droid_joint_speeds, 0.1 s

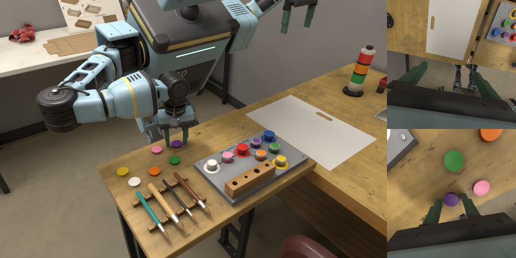R joints 116 54 -89 139 -93 91 -75, 350 -201 16, 0 -1 -100, -34 -94 1, 48. L joints 8 126 60 111 134 -103 52, 367 285 316, 0 0 -100, 0 -100 0, 110. Torso joints 358. Base. Camera 990 -563 610, -67 45 -59, 56 83 0

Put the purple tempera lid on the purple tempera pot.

[0.00, 0.00, 0.00, 0.00, 0.00, 0.00, 0.00, 0.56, 0.00, 0.00, 0.00, 0.00, 0.00, 0.00, 0.00, 0.00, 0.000, 0.000, 0.000, 0.00]
